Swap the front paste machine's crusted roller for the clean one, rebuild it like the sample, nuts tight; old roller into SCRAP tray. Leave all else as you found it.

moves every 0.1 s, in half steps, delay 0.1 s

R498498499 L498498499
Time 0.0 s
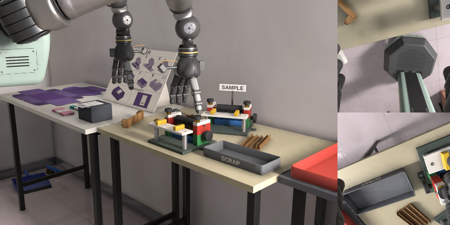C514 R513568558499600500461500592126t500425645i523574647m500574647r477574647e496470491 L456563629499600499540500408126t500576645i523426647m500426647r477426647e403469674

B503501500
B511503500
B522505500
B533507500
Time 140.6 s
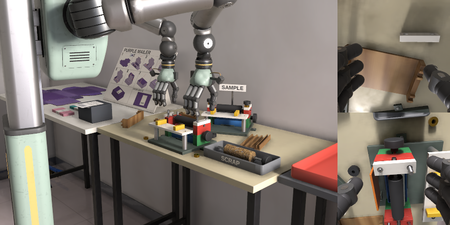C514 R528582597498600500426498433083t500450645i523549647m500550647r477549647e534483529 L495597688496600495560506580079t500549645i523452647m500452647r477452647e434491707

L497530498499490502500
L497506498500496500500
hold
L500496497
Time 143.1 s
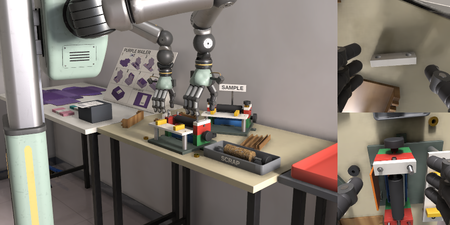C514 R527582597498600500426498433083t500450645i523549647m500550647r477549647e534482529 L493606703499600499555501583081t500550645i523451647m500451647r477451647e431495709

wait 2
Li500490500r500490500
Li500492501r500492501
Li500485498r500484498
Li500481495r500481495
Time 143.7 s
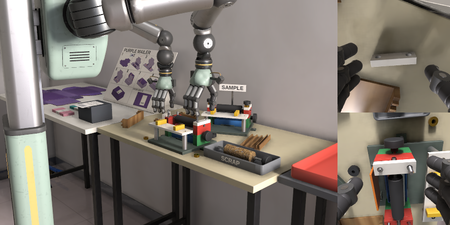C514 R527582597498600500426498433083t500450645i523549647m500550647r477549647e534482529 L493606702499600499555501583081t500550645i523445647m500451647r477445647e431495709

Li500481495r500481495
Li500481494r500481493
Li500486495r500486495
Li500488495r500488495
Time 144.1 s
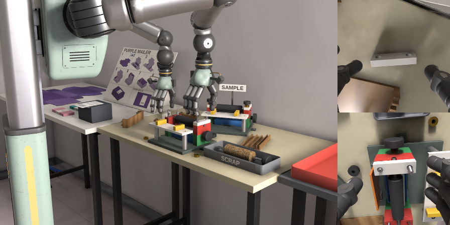C514 R527582597498600500426498433083t500450645i523549647m500550647r477549647e534482529 L493606702499600499555501583081t500550645i523424642m500451647r477424642e431495709

Li500491496r500491497
Li500492497r500492497
Lt500499500i500493497r500493497
Lt500499500i500494497r500493496
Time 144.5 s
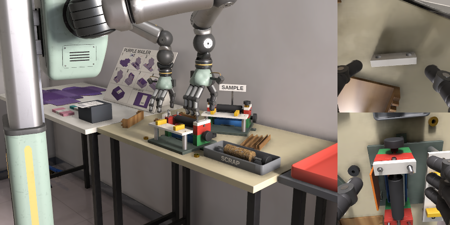C514 R527582597498600500426498433083t500450645i523549647m500550647r477549647e534482529 L493606702499600499555501583081t500551645i523412637m500451647r477411637e431495709

Lt500500499i500494497r500493496
L498500499498498493500t500501500i500494497r500493496
L497504498493496485500t500501500i500494496r500494496
L494506498490492480500i500494495r500495496
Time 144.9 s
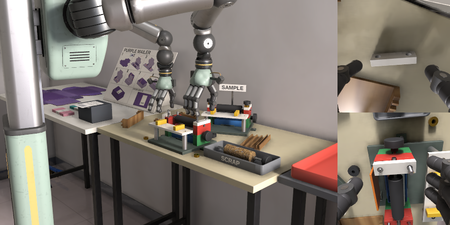C514 R528582597498600500426498433083t500450645i523549647m500550647r477549647e534482529 L493606702501600499555501584081t500551645i523403633m500451647r477402632e429496709

L494506501489490474500i500495496
L494506501486490472500
L494508498485490474500
L496508499485490474500r500499499
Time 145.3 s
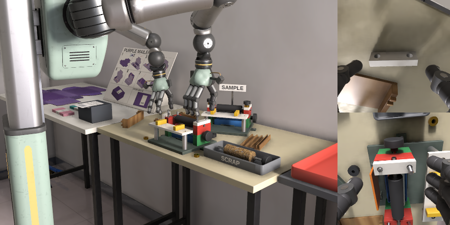C514 R527582597498600500426498433083t500450645i523549647m500550647r477549647e534482529 L493608702518598491549499587082t500551645i523397628m500451647r477398629e415499713

L496508499485492474500
L496506499486492475500
L496506499490494480500
L497512498493496490500
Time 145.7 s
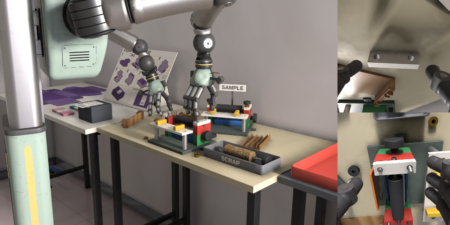C514 R527582597498600500426498433083t500450645i523549647m500550647r477549647e534483529 L492610703538591482543500590082t500551645i523397628m500451647r477397628e402503713

L498520496
L500514497
L500504497
hold
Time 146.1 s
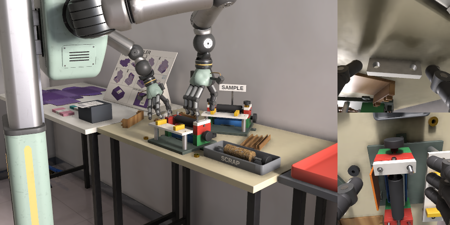C514 R528582597498600500426498433083t500450645i523549647m500550647r477549647e534483529 L492613702542589480541501591082t500551645i523397628m500451647r477397628e400505713

hold
Lt500488500m500511500
hold
hold
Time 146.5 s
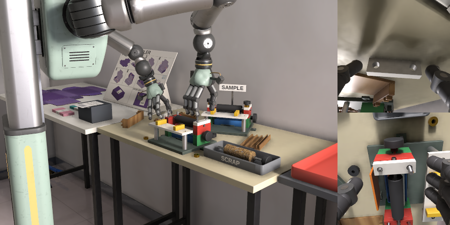C514 R527582597498600500426498433083t500450645i523549647m500550647r477549647e534483529 L492613702542589480541501591079t500550645i523397628m500453647r477397628e400505713

hold
Lt500492499m500506499
Lt500488499m500509499
Lt500485498m500512498
Lt500484498m500515498
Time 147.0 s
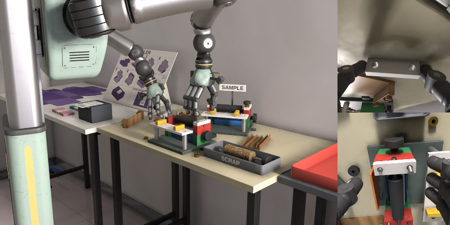C514 R527582597498600500426498433083t500450645i523549647m500550647r477549647e534483529 L492613702542589480541501591065t500541645i523397628m500458647r477397628e400505713

Lm500518498
hold
hold
L500482497
L498462496497496500500
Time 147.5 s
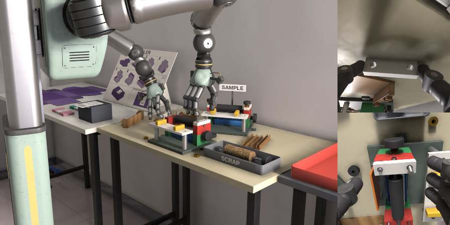C514 R527582597498600500426498433083t500450645i523549647m500550647r477549647e534483529 L492613702542589480541501591064t500538645i523397628m500457647r477397628e400505713

L498440496486482502500
L497424490475466504500
L499410477461452509500e468480499
L500406463452442512500e468482499
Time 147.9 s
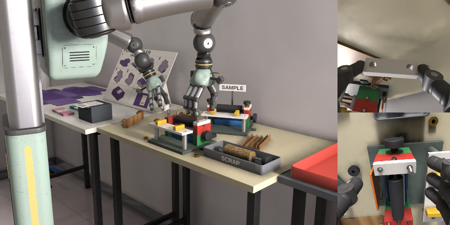C514 R527582597498600500426498433083t500450645i523549647m500550647r477549647e534483529 L492602702544587477528511595064t500538645i523397628m500457647r477397628e394502713

L504416448449438515500e474490498
L503432435445438517500e478498499
L504448428443438520500e484498498
L505458422441438523500
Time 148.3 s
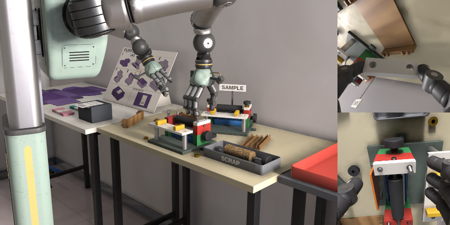C514 R527582597498600500426498433083t500450645i523549647m500550647r477549647e534482529 L493584691548581466482547587064t500538645i523397628m500457647r477397628e387500712

L505470419441442526500
L505482416441442526500
L505490416440444528500
L506496415439448529500
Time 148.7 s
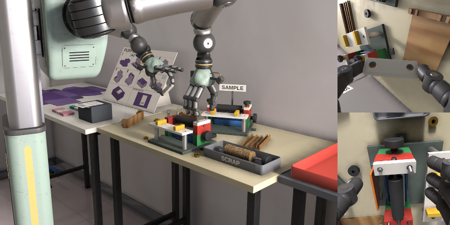C514 R527582597498600500426498433083t500450645i523549647m500550647r477549647e534483529 L495577674552573455440568542064t500538645i523397628m500457647r477397628e385500712

L507500413439450532500
L505502412439450535500
L506504408439454535500
L506506405438456536500e539516504
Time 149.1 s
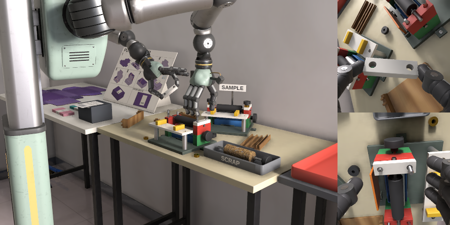C514 R527582597498600500426498433083t500450645i523549647m500550647r477549647e534483529 L496577655555563445419556483064t500538645i523397628m500457647r477397628e388503712

L505514399439458539500e546520504
L505520402444464536500e554532500
L504530421454474528500e553532499
L502532447469482519500e542530497
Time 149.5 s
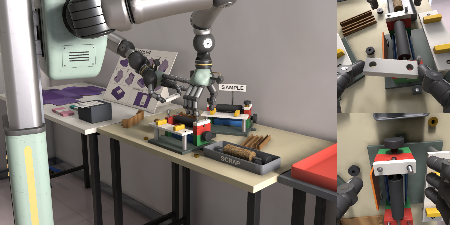C514 R527582597498600500426498433083t500450645i523549647m500550647r477549647e534482529 L498580634558552437421516441064t500538645i523397628m500457647r477397628e398508713

L501520476486490509500
hold
L498498499500500500500
hold
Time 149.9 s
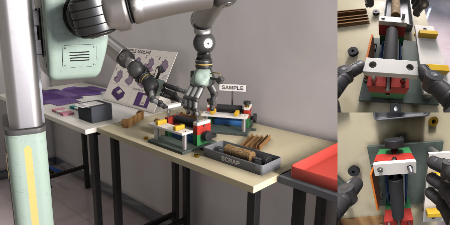C514 R527582597498600500426498433083t500450645i523549647m500550647r477549647e534482529 L499584627559548435426499433064t500538645i523397628m500457647r477397628e403512713

hold
L501500498
L501502498498500499500
hold
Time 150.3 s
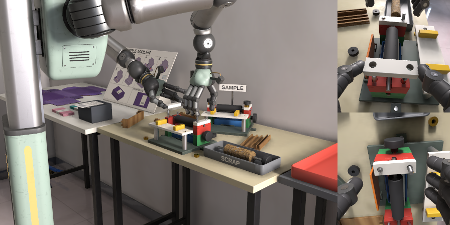C514 R527582597498600500426498433083t500450645i523549647m500550647r477549647e534482529 L499585627559547434426499433064t500538645i523397628m500457647r477397628e403512713

L498502499500500497500
L498504499
L500508497
L500508497
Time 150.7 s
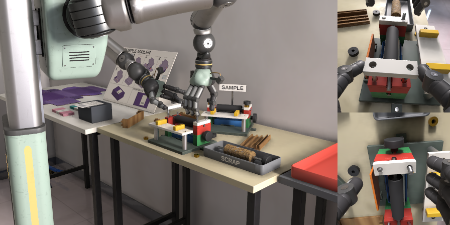C514 R527582597498600500426498433083t500450645i523549647m500550647r477549647e534483529 L499586627559546434426500433064t500538645i523397628m500457647r477397628e403512712

L498510499
hold
L500500497
hold
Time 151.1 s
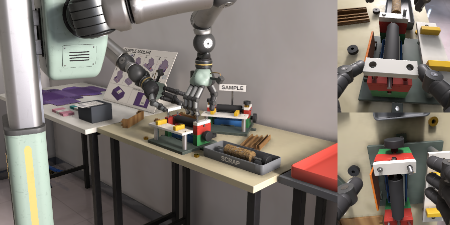C514 R527582597498600500426498433083t500450645i523549647m500550647r477549647e534483529 L499588627559546434426500433064t500538645i523397628m500457647r477397628e404513712

hold
L500506497
L500516497
L500520497
L498518499
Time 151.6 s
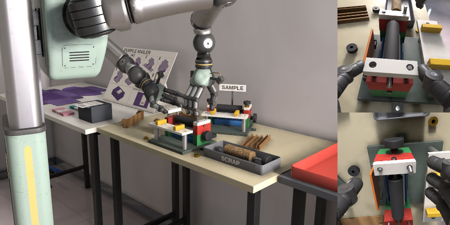C514 R527582597498600500426498433083t500450645i523549647m500550647r477549647e534483529 L499590627559546434426500433064t500538645i523397628m500457647r477397628e405514712

L497518498
L498516496
L500508497
hold
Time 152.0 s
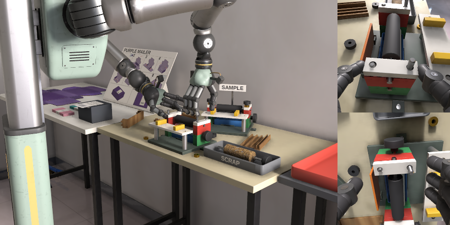C514 R527582597498600500426498433083t500450645i523549647m500550647r477549647e534483529 L499594627559546434426500433064t500538645i523397628m500457647r477397628e406516712

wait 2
Lt500502500m500506500
Lt500507502m500500501
Lt500516503m500489502
Lt500528502m500476502r500501501
Lt500528500i500501501m500472499
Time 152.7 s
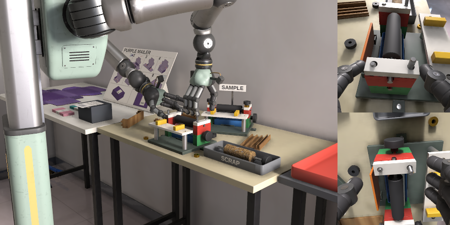C514 R527582597498600500426498433083t500450645i523549647m500550647r477549647e534483529 L499594627559546434426500433072t500544646i523397628m500455648r477397628e406516712

Lt500524497m500479497
hold
Lm500496499
Lt500503499
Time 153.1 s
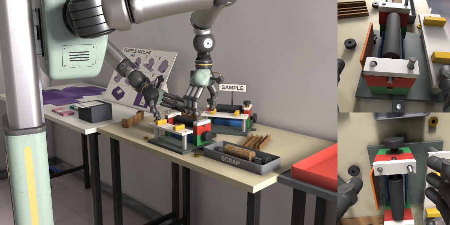C514 R527582597498600500426498433083t500450645i523549647m500550647r477549647e534483529 L499594627559546434426500433126t500573646i523397629m500427647r477397629e406517712

Rt500499500
Rt500496501i500508500m500503501r500508500
Rt500487502i500524498m500511501r500523498
Rt500481501i500536494m500519501r500536494
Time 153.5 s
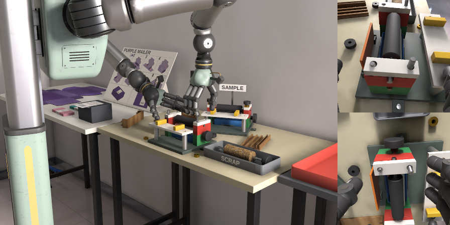C514 R527582597498600500426498433084t500449645i523550647m500550647r477551647e534482529 L499594627559546434426500433126t500575645i523397629m500426647r477397629e406517712

Rt500482500i500543484m500520499r500543484
Rt500484498i500530486r500530486
Rt500491498i500518488r500518488
Ri500508494r500508494
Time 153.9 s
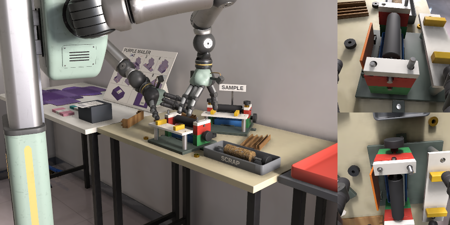C514 R527582597498600500426498433125t500429646i523594635m500571647r477594636e534483529 L499594627559546434426500433126t500576645i523398629m500426647r477397629e406517712

Rm500501500
Ri500502498r500502498
Le494510498
Le484522495
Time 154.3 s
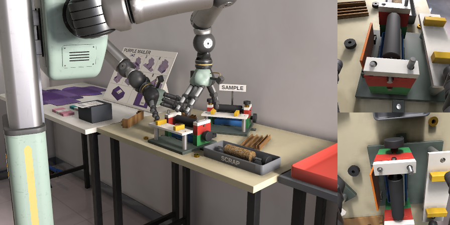C514 R527582597498600500426498433126t500425645i523602630m500574647r477602630e534483529 L499594627559546434426500433126t500576645i523398629m500426647r477397629e406517712

Le479526495
L498498499500498500500e480526493
Le482528491
Le482528491
